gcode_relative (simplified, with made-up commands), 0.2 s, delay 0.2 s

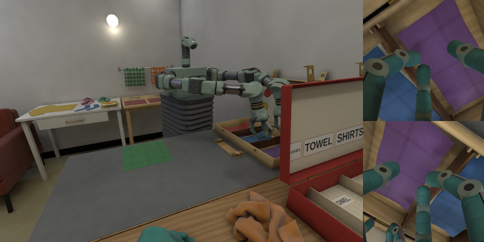R 676 19 105, 24 13 -96, -95 26 -20, 26, tips 0 -39 147, 10 6 147, -11 6 147. L 712 176 106, 23 11 -97, 95 -25 20, 26, tips 0 40 146, 10 -6 147, -10 -6 147. Base. Camera 1101 -750 484, -79 51 -34, 55 83 -3

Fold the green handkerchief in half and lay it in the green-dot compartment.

T1 G91 G1 X-8.7 Y-9.6 Z10.5 A-1.1 B1.3 C0.2 S25.7
T2 G91 G1 X-8.2 Y-8.9 Z10.9 A-1.1 B1.8 C0.0 S25.9
